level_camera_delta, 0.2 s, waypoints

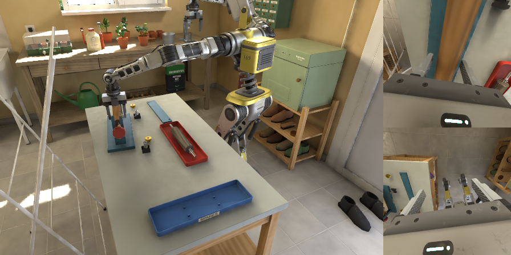R 13 308 1770, 0 100 0, 76 0 64, 110. L -378 614 1148, 0 100 0, 96 0 28, 64. Base. Camera 720, 0 51 86, 100 0 0

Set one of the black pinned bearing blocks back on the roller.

R500500500 L500497500500500500500 B500500500
